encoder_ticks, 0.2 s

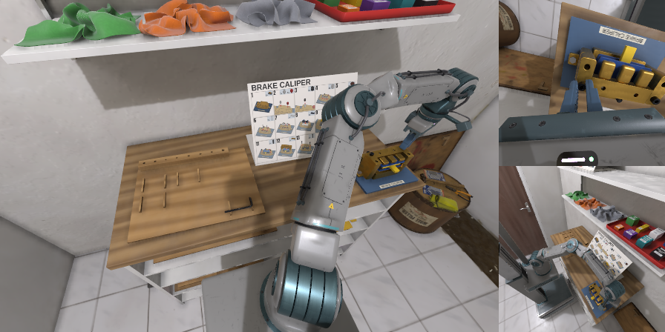R joints 30 58 -68 66 54 86 73, 376 -546 113, 3 0 -100, -32 95 -1, 12. Torso joints 462. Base. Head -15 49. Camera -1 129 611, 64 -17 -75, -26 -96 0
2391,2711,1275,2797,2660,3023,2880,12,462,0,0,2048,1875,2601

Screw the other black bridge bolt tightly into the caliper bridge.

2381,2734,1233,2798,2694,3041,3196,0,462,0,0,2048,1876,2601
